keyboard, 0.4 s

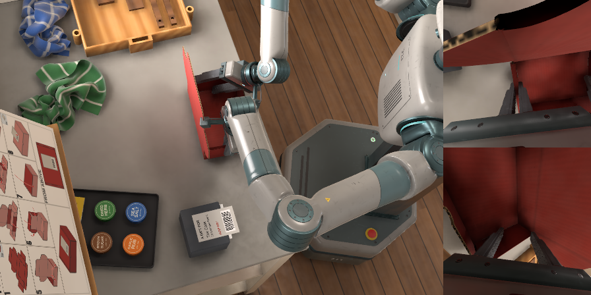R 128 1557 846, -64 74 19, -76 -65 -1, 74. L 193 1573 646, -1 100 0, -23 -1 97, 9. Base. Camera 1616, 10 92 38, 99 -11 0

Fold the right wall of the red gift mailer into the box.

R> d1 f18 s3 L> x9
